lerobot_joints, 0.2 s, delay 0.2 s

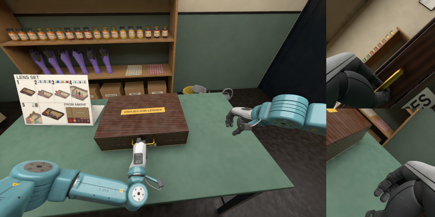R joints 87 79 -94 128 -130 61 -119, 437 -324 182, 0 0 -100, 100 0 0, 28, tips 15 25 125, 21 68 125, 4 68 125. L joints 55 20 -114 100 -44 -99 114, 466 60 75, 81 1 -59, -59 -1 -81, 0, tips 15 -45 122, 19 -53 126, 4 -44 123. Torso joints 372. Base. Head -5 42. Camera 130 -7 595, 74 -6 -67, -9 -100 0
{"right_j1.pos": 87.4, "right_j2.pos": 79.0, "right_j3.pos": -93.9, "right_j4.pos": 128.3, "right_j5.pos": -129.7, "right_j6.pos": 60.6, "right_j7.pos": -119.3, "right_grip.pos": 29, "right_thumb_x.pos": 15.5, "right_thumb_y.pos": 25.2, "right_thumb_z.pos": 124.5, "right_index_x.pos": 20.8, "right_index_y.pos": 68.2, "right_index_z.pos": 125.4, "right_middle_x.pos": 3.9, "right_middle_y.pos": 68.2, "right_middle_z.pos": 125.3, "left_j1.pos": 55.4, "left_j2.pos": 20.1, "left_j3.pos": -114.1, "left_j4.pos": 100.4, "left_j5.pos": -44.3, "left_j6.pos": -99.3, "left_j7.pos": 113.9, "left_grip.pos": 0, "left_thumb_x.pos": 15.1, "left_thumb_y.pos": -44.8, "left_thumb_z.pos": 122.4, "left_index_x.pos": 19.3, "left_index_y.pos": -52.6, "left_index_z.pos": 126.1, "left_middle_x.pos": 4.2, "left_middle_y.pos": -44.2, "left_middle_z.pos": 122.9, "t1.pos": 371.9, "forward.pos": 0.0, "left.pos": 0.0, "turn_left.pos": 0.0, "pan.pos": -4.9, "tilt.pos": 42.0}

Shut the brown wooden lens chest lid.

{"right_j1.pos": 87.5, "right_j2.pos": 79.0, "right_j3.pos": -93.9, "right_j4.pos": 128.4, "right_j5.pos": -129.7, "right_j6.pos": 60.7, "right_j7.pos": -119.3, "right_grip.pos": 29, "right_thumb_x.pos": 15.4, "right_thumb_y.pos": 25.3, "right_thumb_z.pos": 124.5, "right_index_x.pos": 20.8, "right_index_y.pos": 68.2, "right_index_z.pos": 125.4, "right_middle_x.pos": 3.9, "right_middle_y.pos": 68.1, "right_middle_z.pos": 125.4, "left_j1.pos": 55.4, "left_j2.pos": 20.3, "left_j3.pos": -114.2, "left_j4.pos": 100.9, "left_j5.pos": -44.2, "left_j6.pos": -99.3, "left_j7.pos": 113.5, "left_grip.pos": 0, "left_thumb_x.pos": 18.9, "left_thumb_y.pos": -61.2, "left_thumb_z.pos": 114.7, "left_index_x.pos": 18.7, "left_index_y.pos": -32.3, "left_index_z.pos": 117.7, "left_middle_x.pos": 4.6, "left_middle_y.pos": -42.7, "left_middle_z.pos": 121.7, "t1.pos": 371.7, "forward.pos": 0.0, "left.pos": 0.0, "turn_left.pos": 0.0, "pan.pos": -4.8, "tilt.pos": 42.0}
